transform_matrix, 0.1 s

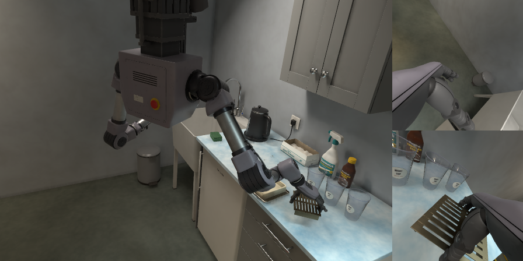R 322 -601 86, 7 -3 -100, 37 -93 5, 96, tips 16 -17 121, 26 110 122, 5 100 127, -16 103 122, -43 117 92. L 387 406 209, 81 10 -57, 47 -70 54, 96, tips 15 12 123, 26 -105 124, 5 -106 125, -16 -106 122, -40 -102 103. Base. Camera -825 -729 914, 75 50 -43, 57 -82 5
right matrix: 0.925 0.375 0.067 0.322 0.377 -0.926 -0.030 -0.601 0.051 0.053 -0.997 0.086; gripper: 0.096; thumb: 0.016 -0.017 0.121; index: 0.026 0.110 0.122; middle: 0.005 0.100 0.127; ring: -0.016 0.103 0.122; little: -0.043 0.117 0.092
left matrix: 0.342 0.469 0.814 0.387 0.709 -0.698 0.104 0.406 0.617 0.542 -0.571 0.209; gripper: 0.096; thumb: 0.015 0.012 0.123; index: 0.026 -0.105 0.124; middle: 0.005 -0.106 0.125; ring: -0.016 -0.106 0.122; little: -0.040 -0.102 0.103
base: 0.000 0.000 0.000

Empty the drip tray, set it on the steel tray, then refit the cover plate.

right matrix: 0.968 0.243 0.058 0.348 0.245 -0.968 -0.046 -0.564 0.045 0.059 -0.997 0.086; gripper: 0.092; thumb: 0.013 -0.003 0.124; index: 0.026 0.102 0.125; middle: 0.005 0.089 0.128; ring: -0.015 0.091 0.124; little: -0.043 0.117 0.091
left matrix: 0.343 0.468 0.814 0.387 0.709 -0.698 0.102 0.406 0.616 0.542 -0.571 0.209
